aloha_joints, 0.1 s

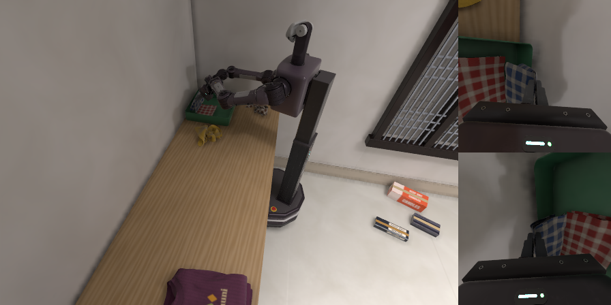R joints 49 8 -26 48 -33 -31 -56, 786 -74 162, 67 38 -64, -60 -22 -77, 4. L joints 67 9 -79 56 -35 -62 28, 737 62 163, 72 26 -64, 60 22 77, 3. Torso joints 784. Base. Camera -289 1269 1145, 36 -61 -70, -85 -53 2
[1.163, 0.155, -1.379, 0.978, -0.609, -1.081, 0.496, 0.03, 0.855, 0.141, -0.454, 0.832, -0.572, -0.535, -0.979, 0.04, 0.784, 0.000, 0.000, 0.000]

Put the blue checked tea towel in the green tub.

[1.174, 0.151, -1.423, 0.943, -0.559, -1.043, 0.480, 0.00, 0.878, 0.118, -0.471, 0.765, -0.525, -0.487, -1.010, 0.02, 0.784, 0.000, 0.000, 0.000]
